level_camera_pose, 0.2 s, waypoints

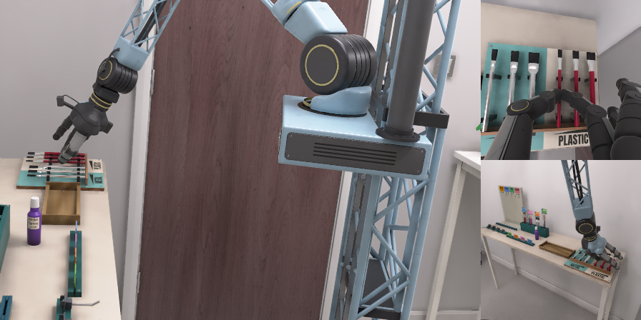R -433 559 1800, -49 87 2, -19 -13 97, 0, tips 0 -9 173, 30 106 170, 0 6 177, -30 106 171. Camera 1310, 3 28 96, 99 -11 0
R392640700451587502481487597000t500500500i500500500m500500500r500500500

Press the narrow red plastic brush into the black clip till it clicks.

R392637701451587503481487597026t500479503i500518487m500521501r500517488
